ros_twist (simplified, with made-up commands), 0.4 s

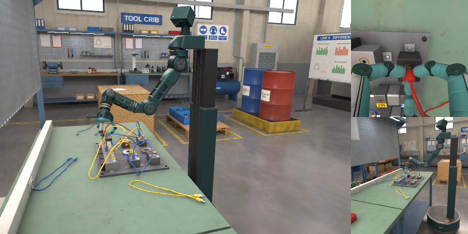R 562 110 919, 0 0 -100, -49 -87 0, 17, tips 0 -16 136, 14 8 137, -14 8 137. Base. Camera 682 1664 1414, -33 -91 -24, -94 33 2

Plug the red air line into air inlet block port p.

twist: {linear: {x: 0.000, y: 0.000, z: 0.000}, angular: {x: 0.00, y: 0.00, z: 0.00}}
gripper: {position: 0.000}
thumb: {thumb_x: 0.000, thumb_y: 0.012, thumb_z: 0.001}
index: {index_x: -0.013, index_y: -0.008, index_z: 0.000}
middle: {middle_x: 0.013, middle_y: -0.006, middle_z: 0.000}
cmd_vel: {linear: {x: 0.000, y: 0.000}, angular: {z: 0.000}}
